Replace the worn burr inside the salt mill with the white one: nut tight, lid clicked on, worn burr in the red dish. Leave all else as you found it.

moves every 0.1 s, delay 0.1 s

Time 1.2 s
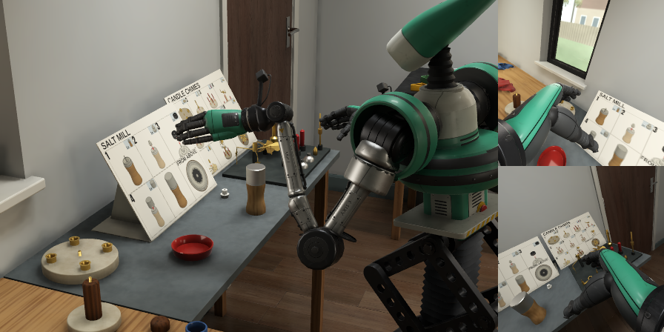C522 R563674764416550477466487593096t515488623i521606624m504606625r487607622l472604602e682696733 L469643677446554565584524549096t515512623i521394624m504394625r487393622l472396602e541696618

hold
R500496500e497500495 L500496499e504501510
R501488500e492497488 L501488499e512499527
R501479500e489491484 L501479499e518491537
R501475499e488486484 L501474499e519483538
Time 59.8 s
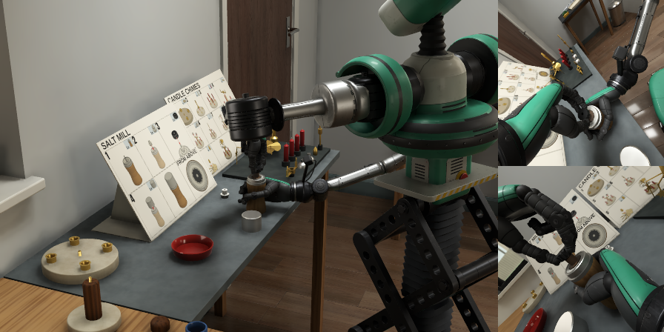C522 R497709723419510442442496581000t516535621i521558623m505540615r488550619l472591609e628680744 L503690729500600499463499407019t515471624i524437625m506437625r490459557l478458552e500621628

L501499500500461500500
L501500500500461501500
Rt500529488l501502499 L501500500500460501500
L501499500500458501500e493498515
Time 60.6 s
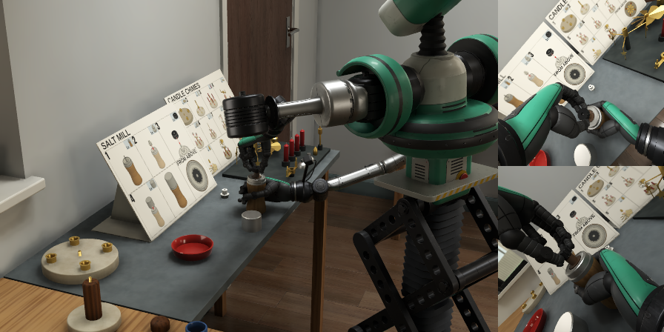C522 R497709723419510442442496581000t515536621i520558623m505540615r488551620l472592608e628681744 L504690729501600501584500446019t514471624i524437625m506437625r490457556l478458551e498621634

L500499501498444501500
Ri500486496m500498499r500499500l501503499 L500499500498445501500e499509557
L501498500498454501500
L501498500498466501500
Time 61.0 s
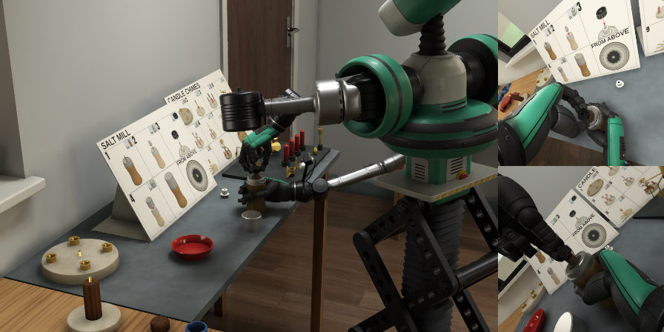C522 R497710724419510442442496581000t515536621i520559624m505540615r488551620l473594608e628681744 L503690729500600501597499523019t514471624i524437625m506437625r490457556l478458551e495625656

Rt500529487i500484494m500497497r500497499l500497501 L500499500498481500500
hold
hold
Ri499487496m500497498l500495502
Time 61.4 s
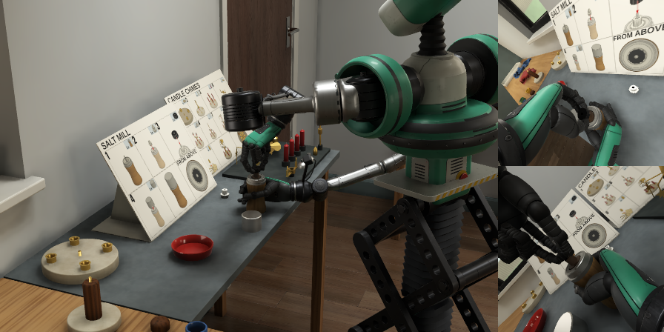C522 R497710724419510442442496581000t515536620i521557623m505540614r488551620l473591608e628680744 L503690729500600500589500545019t514470624i524437625m506437626r490457556l478458551e496628664

Lt502487496i499505498m500507497
R500499500501500500500t500528489i499488497m500497499l499498501 L501499500500503500500t501495499i500502499m500503499
Rt500528488i499487496r500498499l500501500 L501499500500509500500t500501500i500499500m500499500
Rt500529488i499485495r500499499 L500499500500525500500t500501500i500499500m500499500
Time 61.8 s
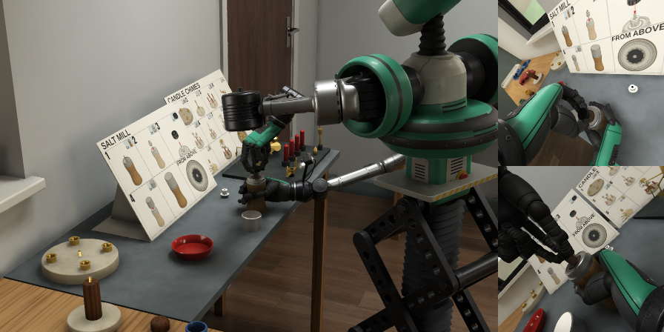C522 R497709724419510442441496581000t515536621i521559623m505540615r488551620l471590609e628680744 L503690729500600500591500542020t514471624i524436625m506436626r490457556l478458551e496628664

Ri500483494 L500499500500542500500t500502500i500499500m500498500
L501499499500550500500t500502500i500498500m500498500e499488457
Ri500485495l501500500 L502499498500552500500t500505500i500495500m500494500r500500501l500500501
Ri499487496 L501499499501552500500r500500503
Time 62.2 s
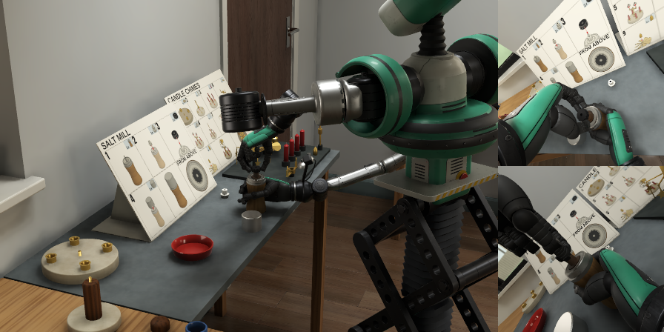C522 R497709723419510442442495581000t515535621i522558623m505540615r488551620l472591609e628680744 L503690729500600499599500483025t514474624i524434625m506433626r490457556l478458551e495624651

R500500500 L501500499501552500500t500502500i500497500m500497499r500501503l501502505
L501500499500552500500t501500500r500502506l500501504
Ri499485495l501500500 L501499499500551500500i500499500r499501504l500501502
L500499499501547499500r499500504l500500502
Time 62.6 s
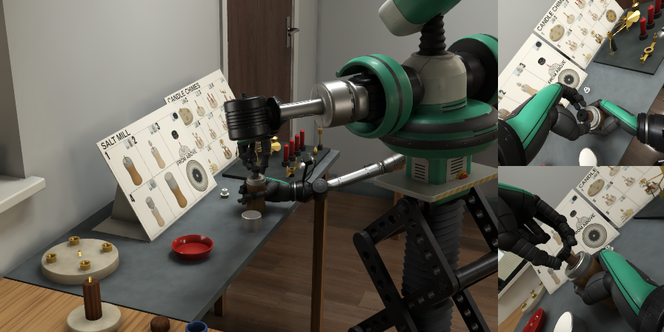C522 R497710723419510442442495581000t515535621i522558623m505540615r488551620l472592608e628680744 L504690729500600498559499419032t515477624i524430625m506429625r490459561l478460556e499622631

L500499499501542499500r500500502
L499500499501539499500r500500502
Ri498486496l501500500 L499500500501539499500r500500502l500500502
L499499500501539499500
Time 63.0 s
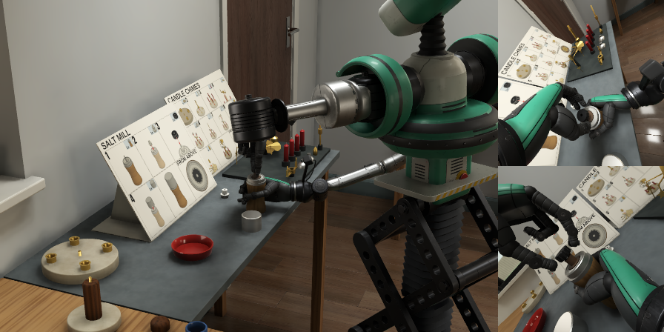C522 R497710723419510442442495581000t515535621i522558623m505540615r488551620l472593608e628680744 L504690729499600499501499400032t515477624i524430625m506429625r490459564l478460558e501621624

L500499500500540499500r500501501l501500501e493498516
Ri499483494r500499500l501501500 L500499500500543499500l501501501
L500499501500547499500
L501500500500550499500
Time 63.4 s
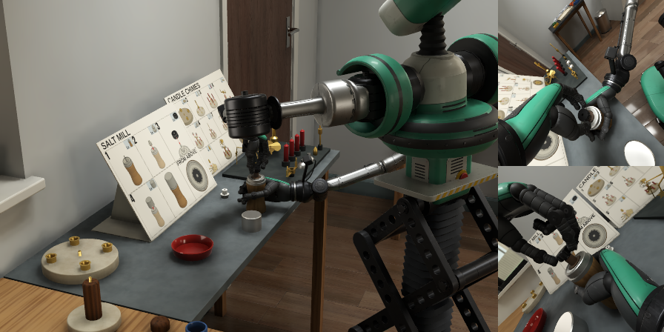C522 R497710723419510442442495581000t515536621i520558623m505540615r488551620l472593608e628680744 L503690729499600500443499418032t515477624i524430625m506429625r490460566l479461559e499620630

L500500500500552499500e490502545
L500500500500553499500
L500499501500553500500
L500500500499552500500
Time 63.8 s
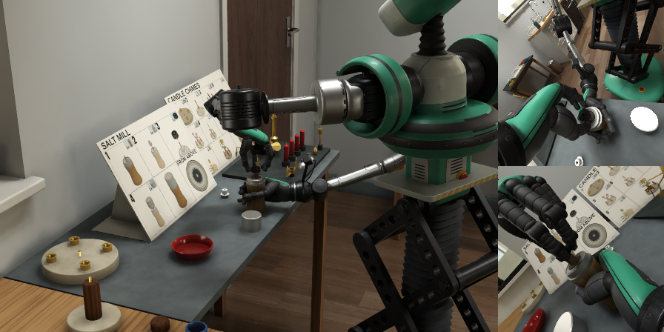C522 R497710723419510442442495581000t515536621i520558623m505540615r488551620l472593608e628680744 L503690729500600501402500480032t515477624i524430625m506429625r490460566l479461560e495622647

L500500500499552500500e502500546
L500499500499552501500
Ri501485495m500498499 L500499500499550501500
L500500499499541501500e505497525
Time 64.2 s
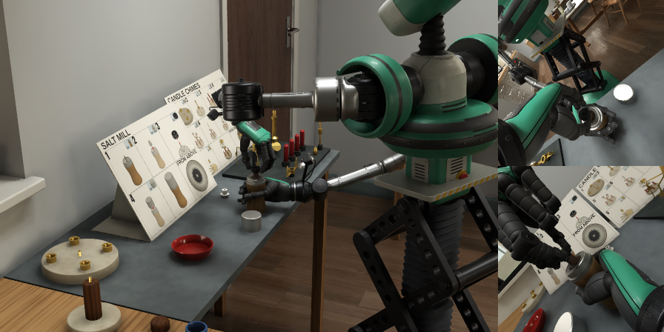C522 R497710723419510442442495581000t515536621i520558623m505540615r488551620l472593608e628680744 L503690729500600501416500554032t515477624i524430625m506429625r490460566l479461560e496622665

L500500499499529501500
Ri499486496 L500499500499515501500
hold
hold
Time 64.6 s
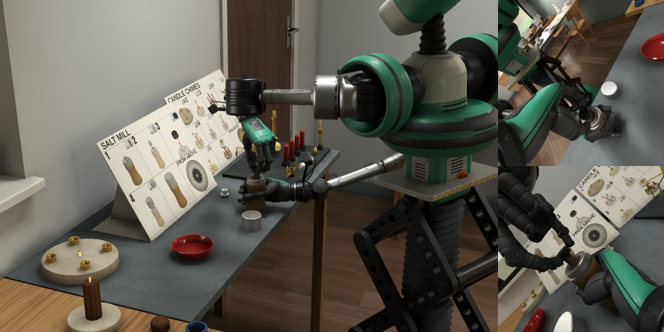C522 R497710723419510442442495581000t515536621i522558623m505540615r488551620l473593608e627680744 L503690729500600500440500580032t515477624i524430625m506429625r490460566l479461560e497621673

hold
hold
L500499499500499500500t500497500i500503500m501503500
Rl501502499 L500500499500498500500t500496500i500504500m501504500
L500500499500497500500t500496500i500504500m500504500
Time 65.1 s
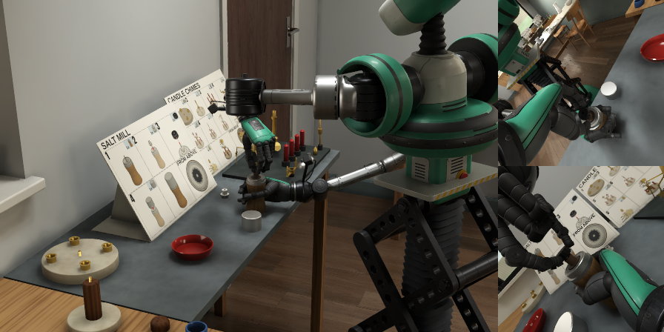C522 R497710723419510442442495581000t515536621i522559624m505540615r488551620l473593608e627680744 L503689729500600500439500579029t515475624i524431625m506431625r490460566l479461560e497621673

L501500499500496500500t500496500i500504500m500504500
L501499500500495500500t500496500i500504500m500504500
L500499500500494500500t500496500i500502500m500504500
L500500500500491500500t500501500i500499500m500505500
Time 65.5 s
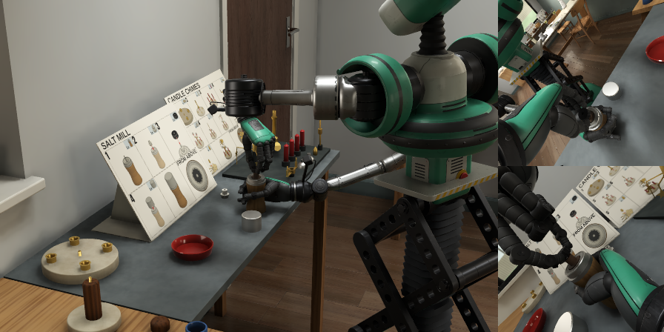C522 R497710723419510442442495581000t515536621i522559624m505540615r488552620l473594607e627680744 L503690729500600500434500575021t515471624i524435626m506435625r490460566l479461560e497622672

L501500500500486500500t500496499i499503499m500501499
L501500500500471500500t501490497i499506498m500503498r500500498l500500498
L500499499500456500500i499505499r500500497l501500497e495500471
Rt501528488i498484494r501498499l500502499 L500499499500449500500t502489497i499505499m500503499r500500497
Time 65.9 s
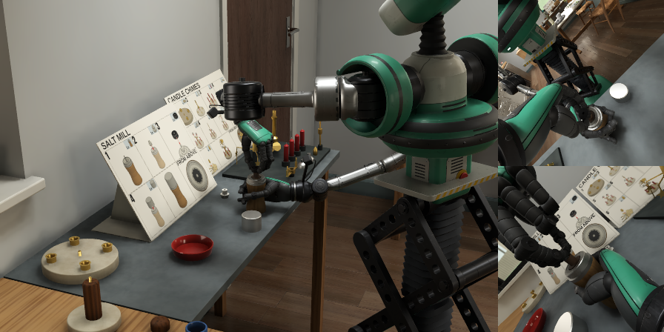C522 R497710723419510442441495581000t515536621i522559624m505540615r488552620l473594607e627680744 L503690729500600500413500550019t514470624i524436625m507437625r490460565l479461558e496623668

L501499499500447500500t503488497i499506499m499504499r500500497l501499497
L502499499500447500500t503487496i499507498m499505498r500500497e500497452
Ri500487496 L502499499501447500500t504485495i499507498m500505498r500500497l500500498
L502499499501447500500t504484495i499507498m500505498r500500497l500500498
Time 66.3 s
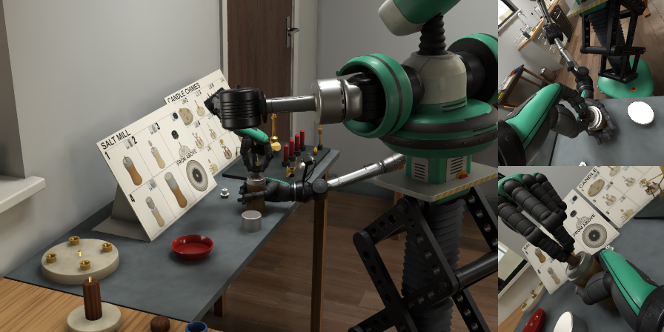C522 R497709723419510442442495581000t515536621i520557623m505540615r488551620l473594607e628680744 L503690729499600499403499475018t514470624i524436625m506438624r490460561l479460555e495622651

L502499499501448500500l500500498
L501499500501450500500r500499497l500499498
L501499500500453500500
L502499500500456500500
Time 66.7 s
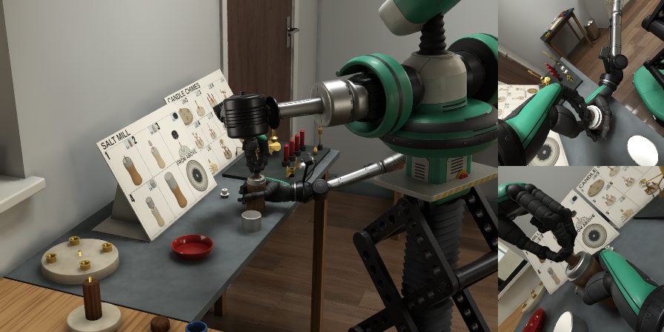C522 R497710723419510442442495581000t515536621i521558623m505540615r488551620l473594607e627680744 L503690729500600499447499415018t515470624i524436625m506438624r490460558l478460552e498621633

L502500500501459501500i499508497r500499499l500499499
L502500500501462501500
L502499501501466501500
L502498501501471501500i499508498r499498499
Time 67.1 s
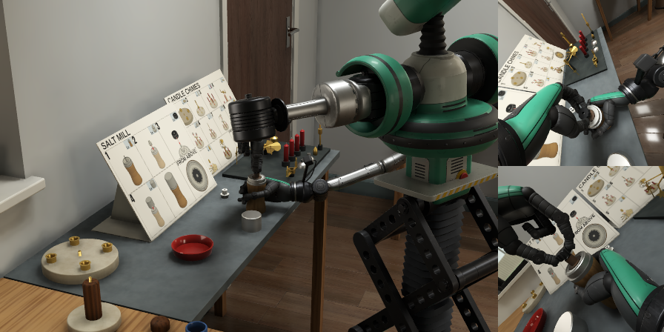C522 R497710723419510442442495581000t515536621i521558623m505540615r488551620l473594607e627680744 L503690729500600499503499400018t515470624i524436625m506438624r490459557l478459551e501620624

L501496501501482500500
L501495501
hold
L501498500
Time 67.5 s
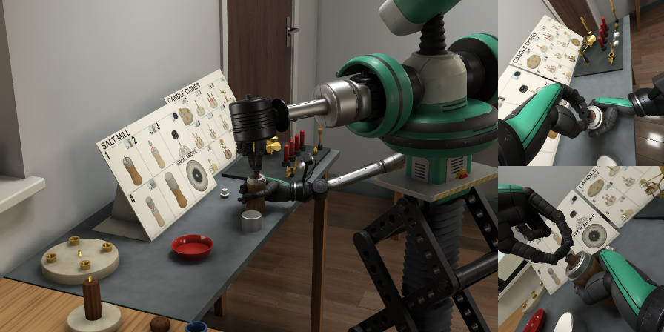C522 R497709724419510442442495581000t515536621i521558623m505540615r488551620l473595607e627680745 L503689729501600500524500403018t515469624i524436625m506438624r490457556l478458551e502620623

Lt502487496i498507498m500503499
Lt502490498i499506499m500502500
Ri499486496m500498499l499503499
Li499507498m500503499
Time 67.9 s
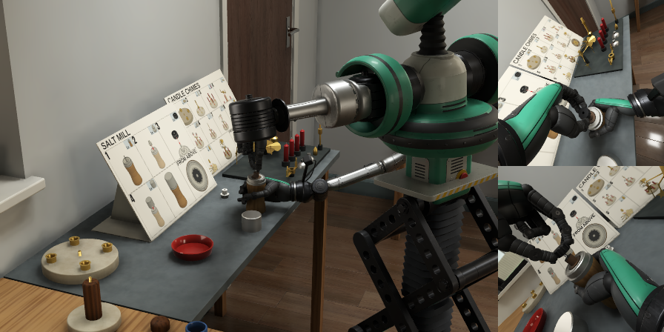C522 R497710723419510442442495581000t515536621i521558623m505540615r488551620l473595607e627680744 L503688729500600500524500403018t515469624i524435625m506437625r490457556l478458551e502620623

Lt502490497
Rt501529488i499483494m500496497r500497498l500497501
hold
Ri500484494l500499500
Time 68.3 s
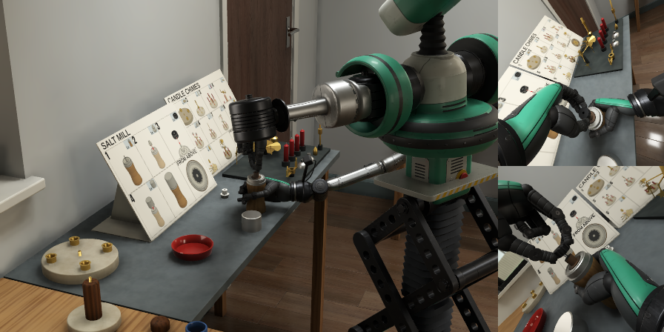C522 R497710723419510442442495581000t515536621i520558623m505540615r488550619l472595607e627680744 L503688729500600500524500403018t515469624i524435625m506437625r490457556l478458551e502620623

Ri500485495r500499500l500492503
L501501500
hold
Rt501529488l499500500
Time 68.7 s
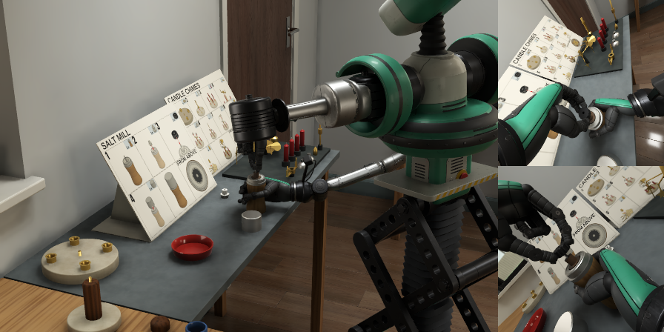C522 R497710723419510442442495581000t515536621i521558623m505540615r488550619l472589609e627680744 L503688729500600500524500403018t516470624i524435625m506438624r490457556l478458551e502620623

Ri499485495l500502499 Lt501488497
Lt501486496i499508498m500504499
Ri499486496m500497498l500499500 L500497500t502485495i499509497m500505498
Rt501529487i500485495l501495501 L500491499t502484495i498510497m500506498
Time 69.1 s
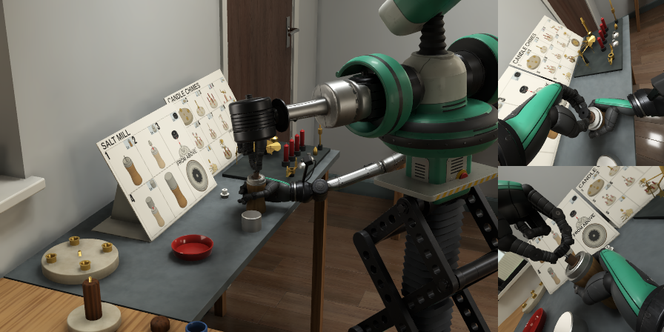C522 R497710723419510442442495581000t515536621i520558623m505540615r488551619l472591608e627680744 L503688729500600500524500403018t515469624i524435625m506437625r490457556l478458551e502620623

L494483499500502501500t502487497i498509498m500505499
Rt501529488l499498501 L484474499499507501500t502490497i499508498m500503499
Ri498487496 L472480498499512500500
L460498497500515499500t501489497
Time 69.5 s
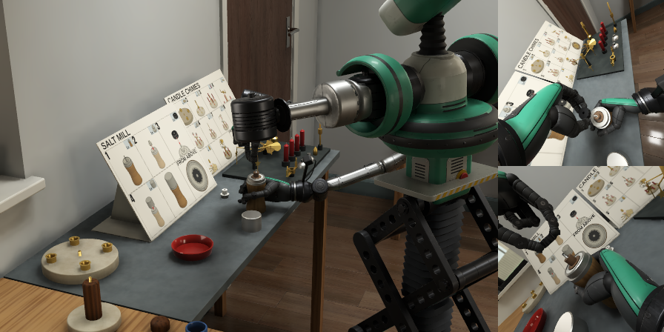C522 R497709723419510442442495581000t515536621i522558623m505540615r488551619l472588609e627680744 L499680728499600499517500401018t515469624i524435625m506438625r490457556l478458551e502619622

Rl501500500 L453516496501517499500t501487497m500504499
Ri500485495l501500500 L452526496501518500500t502486496i498509497m500505498e492501515
L464536497500518500500t502484495i498510497m500506497
L481545499500518500500
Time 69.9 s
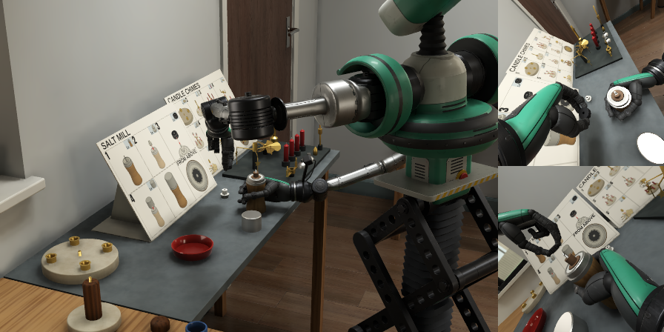C522 R497710723419510442442495581000t515536621i521558623m505540615r488551619l472589609e627680744 L479688727500600500493500400018t515469624i524436625m506438625r490457556l478458551e501619625

L496554500500518500500
L500555500501517501500m499505498
L501550500501514501500
L501540500501510500500
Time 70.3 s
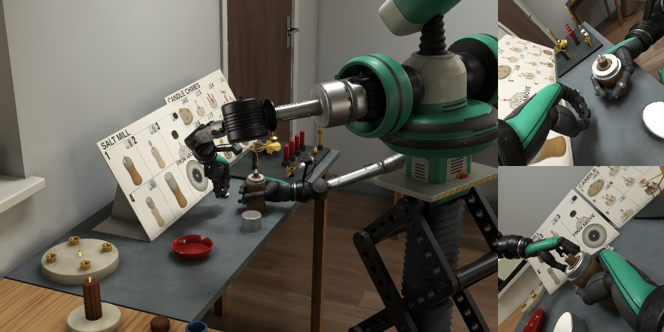C522 R497710723419510442442495581000t515536621i522558623m505540615r488551619l472589609e628680744 L476711726500600499468499405017t515469624i524436625m506438624r490457556l478458551e497625636

L501528500501506500500e499510514
Ri499487496r500499500l501500500 L501518499
L501509500t502487496i499509497m500504499
Lt502490497i499508498m500503499
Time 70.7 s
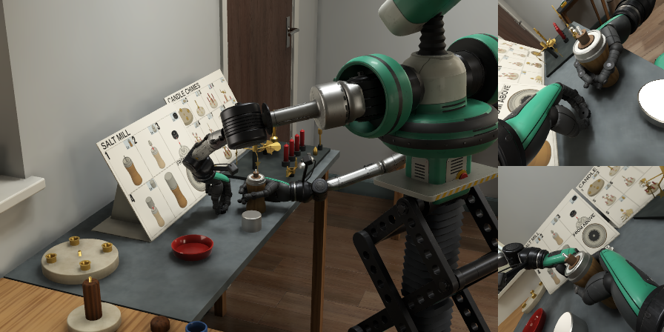C522 R497710723419510442442495581000t515536621i522558623m505540615r488551619l472590609e628680744 L476722726500600500461500408017t515469624i524436625m506438624r490457556l478458551e497630643

Ri498485495 Lt502488497
Rm500498499l500499500 Lt502486496
Lt502485495i498510497m500505498
Lt502484495
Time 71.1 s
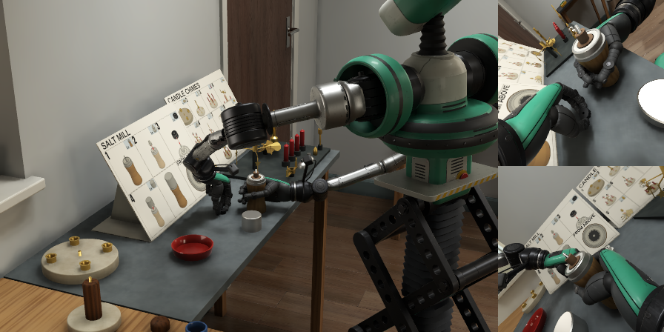C522 R497710723419510442442495581000t515536621i520558623m505540615r488551620l472589609e628680744 L477722726500600500461500408018t515469624i524436625m506438625r490457556l478458551e497631643

Ri501486496
Rt501529487m500496497r500498499l500496501
Rt501529488m500497498l499497501
Lt501492498i499505499m500503499
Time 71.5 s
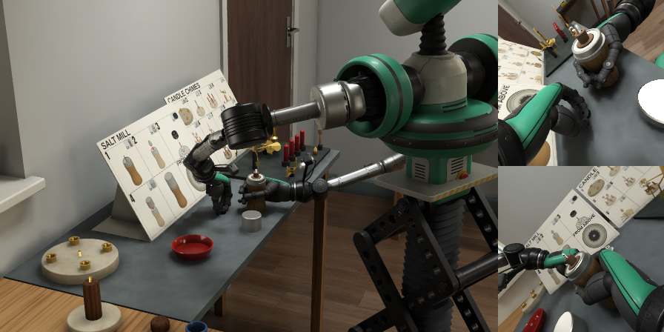C522 R497709723419510442442495581000t515536621i522559624m505540615r488551619l472588609e627680744 L477722726500600500461500408018t515469624i524436625m506438625r490457556l478458551e497631643

L500501500t499500500i500501500m500501500
L500500500t500501500i500499500m500499500
Rr500499500l501500500 Lt500502500i500498500m500498500
Lt500502500i500498500m500497500
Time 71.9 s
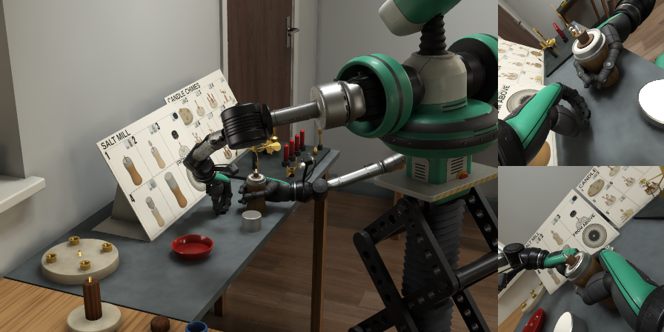C522 R497710723419510442442495581000t515536621i522559624m505540615r488551619l472588609e628680744 L477722727500600500461500408020t514471624i524434626m506437625r490457556l478458551e497631643

Lt500503500i500497500m500497500
Lt500510500i500491500m500491500r500501504l500501501
Lt501514500i500487499m500490500l501502505
L501497500t501514500i500488499r500502506l500501504
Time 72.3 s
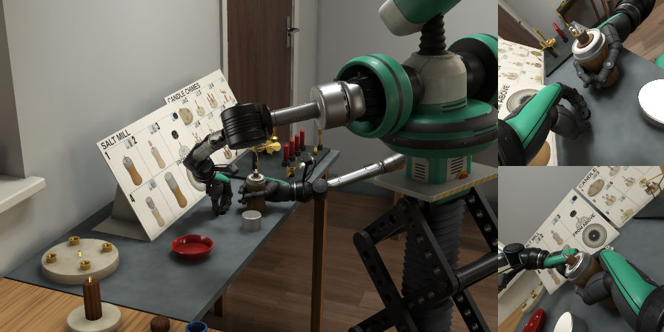C522 R497710723419510442442495581000t515536621i522559624m505540615r488551620l472588609e628680744 L477722726500600500461500408033t515477624i524428625m506429625r490458558l478459552e497631643

L501492500t501510500i500495500m500496500r500500504l500501502
L501483500t500501500i500502500r500499503l500500502
L502473500t500497500r500500502
Rl500501500 L504464499t500496500i500503500r500500502
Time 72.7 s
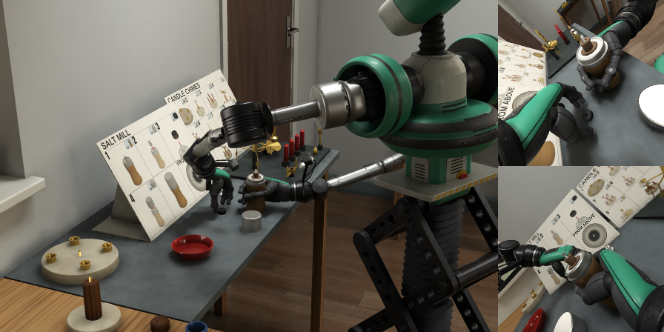C522 R497710723419510442442495581000t515536621i522559624m505540615r488551620l472588609e628680744 L477717726500600500461500408049t515487624i524422625m506424625r490458563l478460556e497629641

L507456500l501500502
L508452500499500500500r500501501
Rm500498499l501500500 L509451500t499499500
L515454501r500501501l500500501
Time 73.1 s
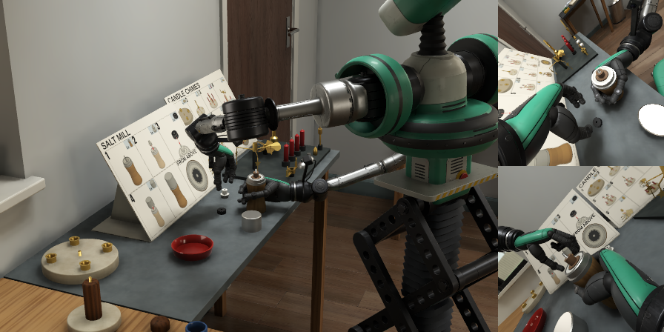C522 R497710723419510442442495581000t515535621i522559624m505540615r488551620l472591609e628680744 L480698726500600500461500408045t515484624i524424625m506424625r490459565l479460558e498623634

L525461502500500500500
Ri498485495r500499500l501501500 L534471502
L542481503
L540494503
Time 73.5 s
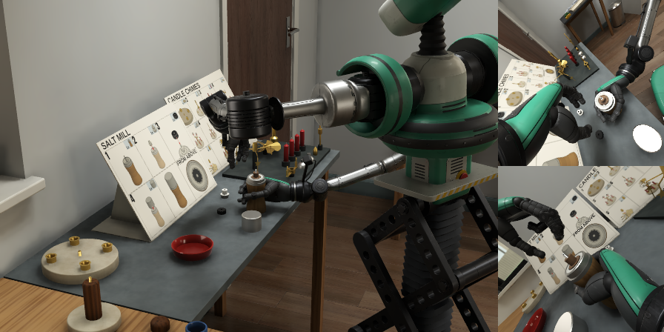C522 R497710723419510442442495581000t515536621i520559623m505540615r488551620l472593608e627680744 L492683727500600500461500408045t515483624i524424625m506424625r490460566l478460559e500620628

L531509502
L519514501
L508508501
hold
